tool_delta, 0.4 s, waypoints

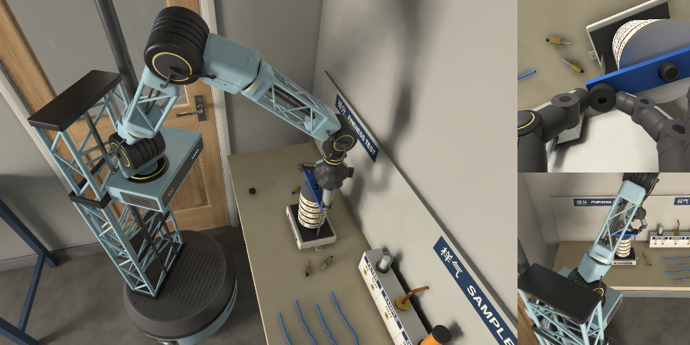R 206 827 686, 0 100 0, 18 0 98, 23, tips 0 -26 176, 30 102 174, 0 20 177, -30 94 176. Base. Camera 1093, -1 71 70, 100 2 0

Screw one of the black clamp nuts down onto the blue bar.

R502501499500500591485t500516495i500506496m500483493r500500500 B500500500
